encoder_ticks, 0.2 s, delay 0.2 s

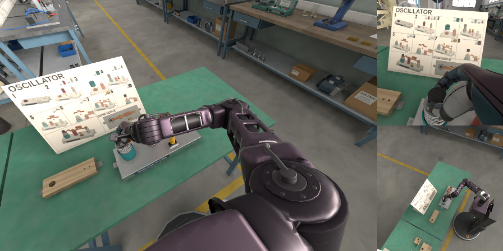R joints 58 37 -75 126 23 -71 110, 469 25 975, 13 59 -80, 98 -18 3, 23, tips 16 21 104, 20 56 105, 7 57 105, -9 36 47, -18 35 43. Torso joints 691. Base. Head -32 52. Camera 110 -42 1406, 52 -33 -79, -53 -85 0
2713,2468,1193,3483,2314,1236,3297,23,16,21,104,20,56,105,7,57,105,-9,36,47,-18,35,43,691,0,0,2048,1683,2639

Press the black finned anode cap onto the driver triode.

2717,2469,1206,3491,2336,1225,3302,8,18,60,84,18,37,97,5,38,96,-9,37,47,-18,35,43,691,0,0,2048,1683,2639
